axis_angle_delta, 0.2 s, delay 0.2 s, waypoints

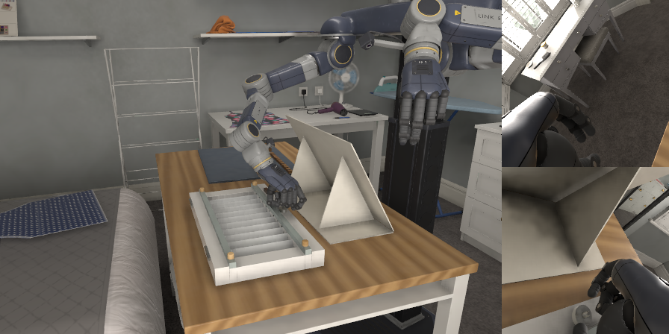R 444 37 46, 0 2 -100, -54 84 2, 21, tips 18 22 106, 17 73 108, 6 43 73, -10 41 63, -22 39 58. L 398 380 326, 0 0 -100, -70 -71 0, 21, tips 14 -29 124, 24 -65 126, 6 -65 125, -10 -40 66, -21 -39 60. Base. Camera 967 837 490, -44 -84 -31, -88 47 -2

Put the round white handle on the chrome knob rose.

right position: 0.4 -0.3 5.3; rotation: 0.39 -0.71 -0.58 0.2; gripper: 2.3; thumb: -0.1 -0.1 0.0; index: 0.0 0.0 0.0; middle: 0.0 0.0 0.0; ring: 0.0 -0.1 0.2; little: 0.1 0.0 0.1
left position: 0.1 0.0 0.0; rotation: -0.84 0.50 -0.20 0.2; gripper: 2.2; thumb: 0.0 0.0 0.0; index: 0.0 0.0 0.0; middle: 0.0 0.0 0.0; ring: 0.0 0.0 -0.1; little: 0.0 0.0 0.0
base: 0.0 0.0 0.0
